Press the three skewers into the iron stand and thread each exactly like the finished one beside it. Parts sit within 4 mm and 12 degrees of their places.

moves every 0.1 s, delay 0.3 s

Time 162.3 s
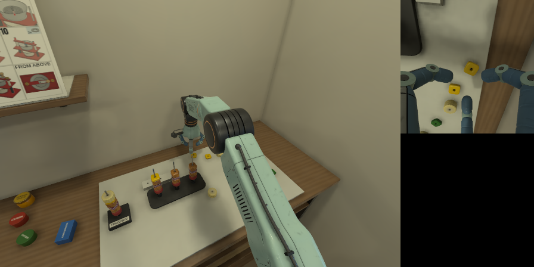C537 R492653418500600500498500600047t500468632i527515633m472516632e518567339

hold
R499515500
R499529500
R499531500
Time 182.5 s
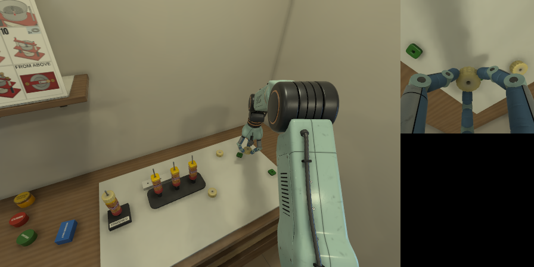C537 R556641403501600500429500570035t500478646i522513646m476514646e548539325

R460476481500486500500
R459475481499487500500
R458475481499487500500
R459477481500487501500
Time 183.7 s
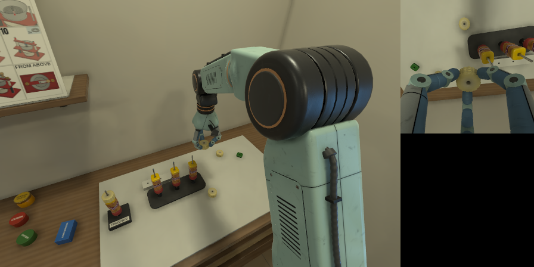C537 R502609378500600501401500516035t500478646i522513646m476514646e530521299

hold
hold
R501500501499500500500
hold
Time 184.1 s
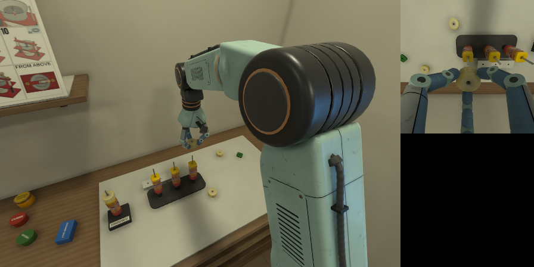C537 R494604374500600501400500507035t500478646i522513646m476514646e528520296

hold
R499523501
R499543503
R500540503
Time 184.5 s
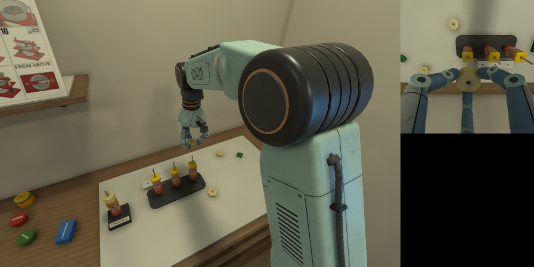C537 R494604374500600500400500507035t500478646i522513646m476514646e528520297

R500525501
R500522499
R500525500
R500522500
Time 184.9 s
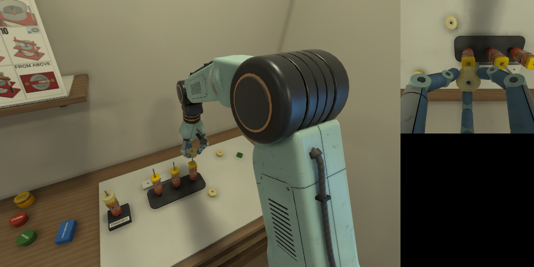C537 R494620375500600499400500507035t500478646i522513646m476514646e526523301

R500516500
R500509500
Rm511495497
hold
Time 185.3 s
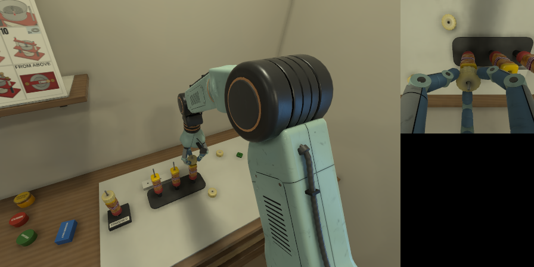C537 R494629375500600500400500507035t500478646i522513646m476514646e525525304

hold
R500500500t500504499i495497498m505497498
R500501500t500499500i499500500m500500499
R500500500t500498500i502501500m498501500
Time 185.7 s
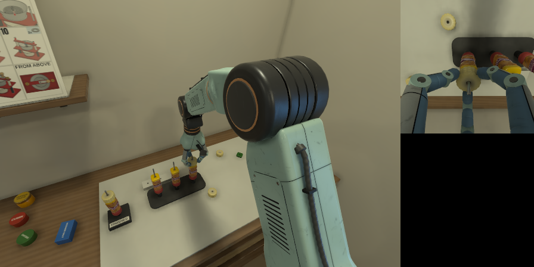C537 R494630375500600500400500507035t500478646i522513646m476514646e524525305

R500497500t500496500i503502500m496502500
R500485500t500487500i509505500m491505500
R502472501t500483500i513508500m486507500
R508467510i511506500m491504500
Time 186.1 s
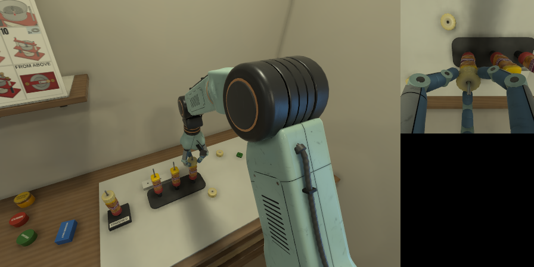C537 R494629375500600500400500507039t500475646i524514646m474515646e525525305

R516470521i506503500m496502500
R524486532
R528502539
R529515541
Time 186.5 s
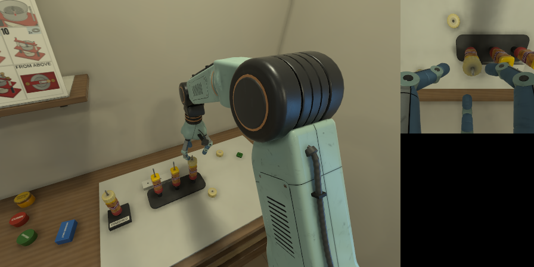C537 R499616382500600500400500507067t500459646i536521646m464521646e527524303

R528522538
R527526536
R525530535
R524534533
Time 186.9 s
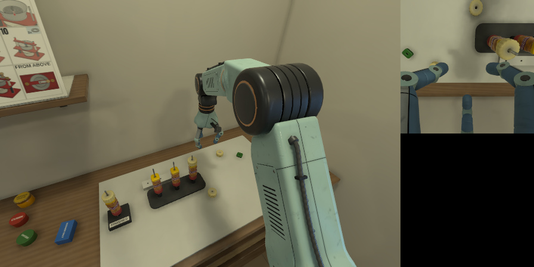C537 R510621397500600499400500507067t500458646i536521646m464521646e530532316

R523536531
R521538529
R519539527
R516535523
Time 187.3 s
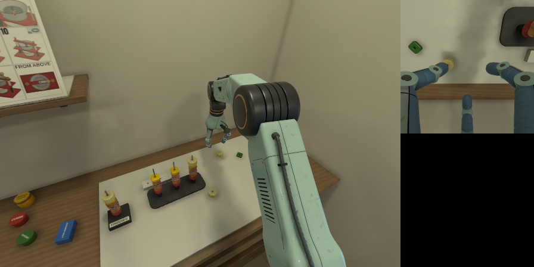C537 R521636411500600499400500507067t500458646i536521646m464521646e533545330

R513528517
R507516509
hold
hold
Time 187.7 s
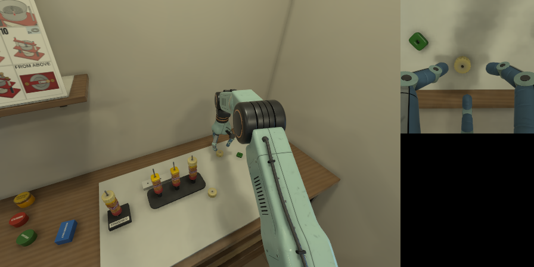C537 R529651421500600499400500507067t500458646i536521646m464521646e536560339

hold
R500516500t500505500i496498500m504498500
R500531500
R500530500t500505500i496498500m504498500
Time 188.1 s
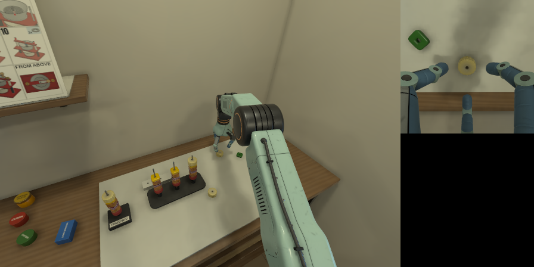C537 R529652422500600500400500507067t500458646i536521646m464521646e536561340

R499519500t500505500i496497500m504498500
R500511499501500500500t500505500i496497500m504498500
R500505500t500505500i496497500m504498500
R500502500t500505500i496498500m504498500
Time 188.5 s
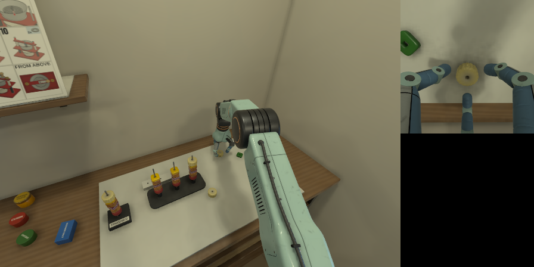C537 R529663422500600499400500507057t500464647i532519647m468519646e536566342

R500501500t500505500i496498500m504498500
Rt500505500i496498500m504497500
Rt500505500i496498500m504497500
Rt500505500i496498500m504497500
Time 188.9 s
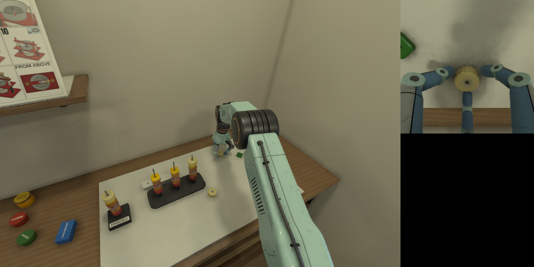C537 R529665422500600500400500507046t500470646i527516646m472516646e536566342

Rt500505500i496498500m504498500
Rt500499500i496498500m499500500
Rt500502499i498499499m502499499
Rt500505498i495497498m507496498
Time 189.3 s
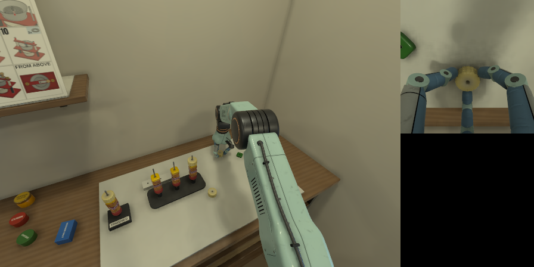C537 R529665422500600500400500507037t500475647i523513647m476514647e536566342

Rt500508498i493496497m510495497
R499498500t500507498m509495497
R497486497
R494472493
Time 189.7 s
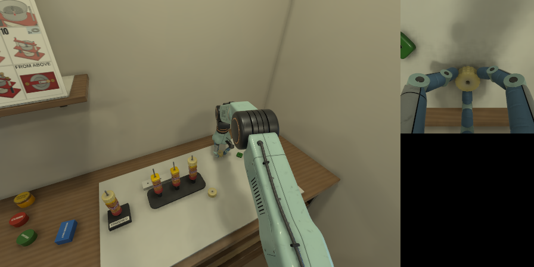C537 R529665422500600500400500507036t500476647i522513646m476514647e536566342

R486463484m508494497
R479459477
R475459472i492495497
R473462471t500507497i491495496m510494496
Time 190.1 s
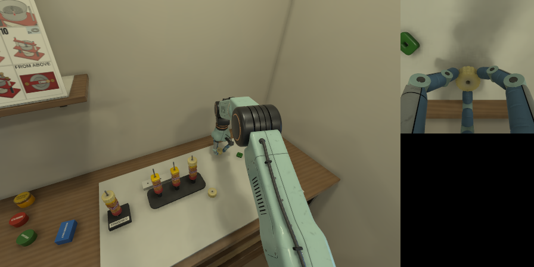C537 R525655418500600501400500507035t500476647i522513646m476514647e534557338

R472464470t500508497i490494496m511493496
R471466469m512493495
R470468469i490494496
R469468468499500500500
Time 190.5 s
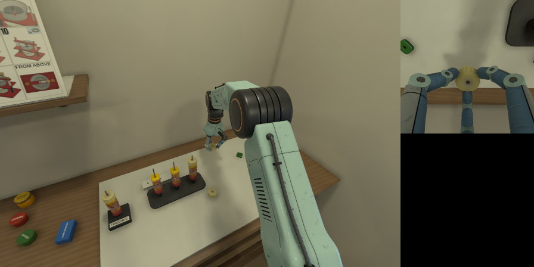C537 R514637406500600501400500507035t500476646i522513646m476514647e530541326

R469469467t500509497
R469470466
R469472466
R468473465
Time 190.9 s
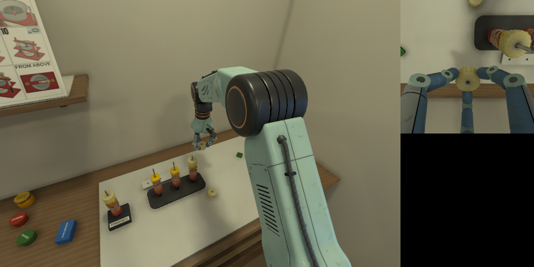C537 R500623391500600501400500507035t500476647i522513646m477514646e526530313

R466475465
R467477466
R471480470t500507497i492495497m509494496
R478486476t500508497i490495496m510493496
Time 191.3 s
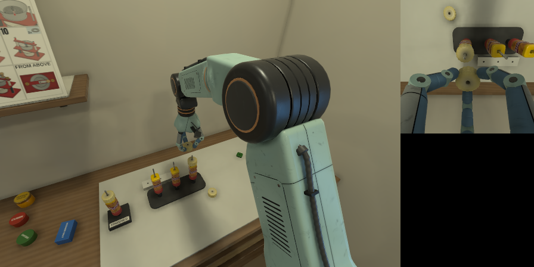C537 R486611376500600501400500507035t500476647i522513646m477514646e523523301

R487493486m511493496
Rt500506498i493496498m508495497
hold
hold
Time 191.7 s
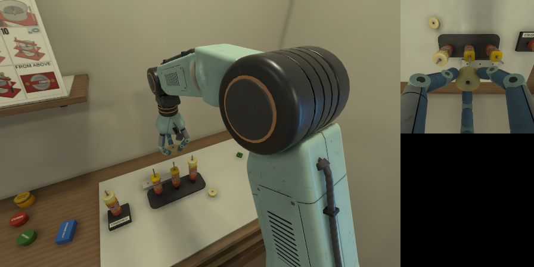C537 R476604366500600501400500507035t500476647i522513646m476513646e522520295

R500523502i493496497
R500543503
R500537503
R500524501t500507497i492495496m509494496
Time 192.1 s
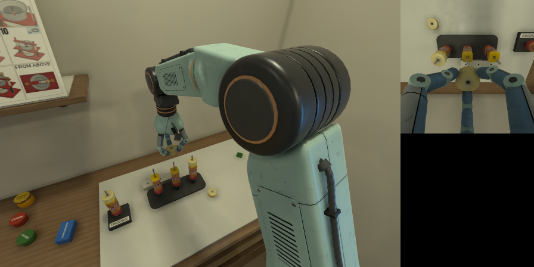C537 R476609366500600500400500507035t500476647i522513647m476514647e521521296

R500523500t500506497i493496497m508495497
R500526500
R500522501t500506498
R500517500
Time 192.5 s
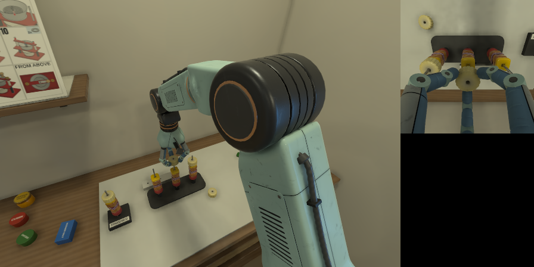C537 R476622367500600500400500507035t500476646i522513646m476514646e519524300

R500509500
hold
hold
R500500500t500505498i495497498m506496498
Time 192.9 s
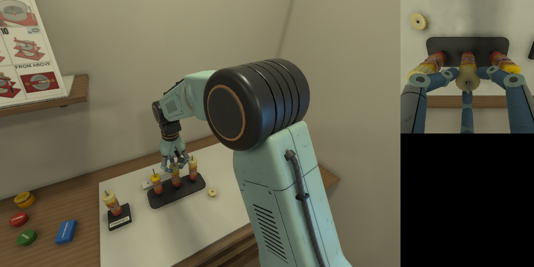C537 R476630367500600500400500507035t500476646i522513646m476514646e518526302

Rt500502499i498499499m502499499
Rt500499500i501501500m499501500
R500497500t500497500i503502500m497502500
R500484500t500495500i504502500m496502500
R502470499500501500500t500482500i514508500m486507500
R511463492500505500500t500485500i512507500m490506500
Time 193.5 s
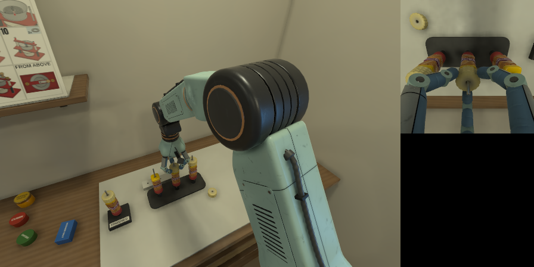C537 R476630367500600500400500507038t500475647i523513646m475515647e518526302

R522464485500508500500i509505500
R535481481500511500500i503502500
R544502482499512500500
R545521488499513500500
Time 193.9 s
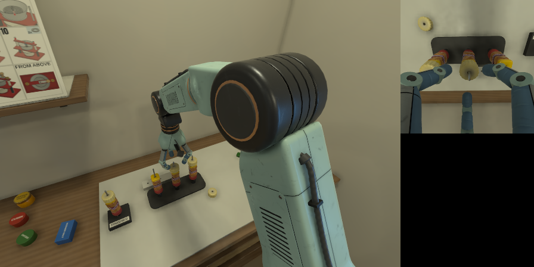C537 R479617364500600501401500512065t500459647i535520646m465520647e524520294

R542533494500513499500
R537541499500512499500
R532545503500512500500
R527547506500512500500
